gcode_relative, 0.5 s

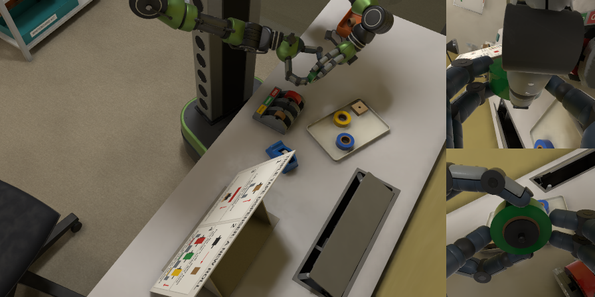R 357 -31 145, 96 6 -26, -1 -97 -23, 51, tips 0 -34 135, 12 34 136, -12 33 136. L 360 -26 145, 0 -97 -24, -27 23 -93, 41, tips 0 29 144, 12 -34 147, -12 -24 145. Base. Camera 888 -790 1127, -42 33 -85, 61 79 0

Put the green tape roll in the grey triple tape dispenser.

T1 G91 G1 X-5.5 Y-0.7 Z1.6 A0.1 B0.2 C0.2 S45.3
T1 M100 (thumb) 0.0 4.7 -4.9
T1 M100 (index) 0.0 -5.7 -5.0
T1 M100 (middle) 0.0 -4.9 -5.1
T2 G91 G1 X0.0 Y0.0 Z0.0 A0.0 B0.0 C0.0 S26.4
T2 M100 (index) 0.0 -1.0 0.0
T2 M100 (middle) 0.0 -1.0 -0.2
